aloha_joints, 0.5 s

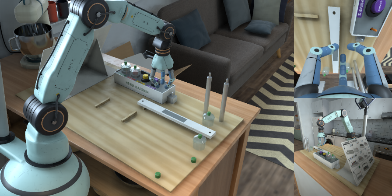R joints 15 21 92 3 59 13, 492 -127 142, 2 0 -100, 87 -49 1, 27, tips 0 -21 147, 19 10 146, -19 11 147. Torso joints 280. Base. Camera -557 -840 889, 67 51 -54, 60 -80 0
[0.256, 0.368, 1.610, 0.047, 1.022, 0.232, 0.19, 0.000, -0.021, 0.147, 0.019, 0.010, 0.146, -0.019, 0.011, 0.147, 0.280, 0.000, 0.000, 0.000]

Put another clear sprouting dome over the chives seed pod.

[0.501, 0.381, 1.630, 0.077, 0.999, 0.197, 0.19, 0.000, -0.021, 0.147, 0.019, 0.010, 0.146, -0.018, 0.011, 0.147, 0.280, 0.000, 0.000, 0.000]
